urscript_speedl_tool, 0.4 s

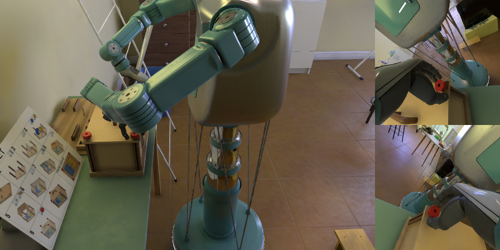R -200 664 1175, 0 100 0, 98 0 -22, 40, tips 15 19 124, 24 75 125, 6 74 125. L -192 665 906, 0 100 -1, -82 0 -57, 40, tips 16 -19 124, 24 -75 125, 6 -75 125. Base. Camera 1597, 0 57 82, 100 1 0

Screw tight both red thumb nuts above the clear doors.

speedl(in_tool([-0.001, 0.001, -0.001, 0.00, -0.01, -1.78]), a=5) # right
rq_move(153) # right
set_thumb([0.000, 0.006, 0.000]) # right
set_index([0.000, -0.003, 0.000]) # right
set_middle([0.000, -0.003, 0.000]) # right
speedl(in_tool([-0.001, -0.001, 0.001, -0.01, -0.02, -1.79]), a=5) # left
rq_move(151) # left
set_thumb([0.000, -0.006, 0.000]) # left
set_index([0.000, 0.000, 0.000]) # left
set_middle([0.000, 0.003, 0.000]) # left
set_base([0.000, 0.000, 0.000])
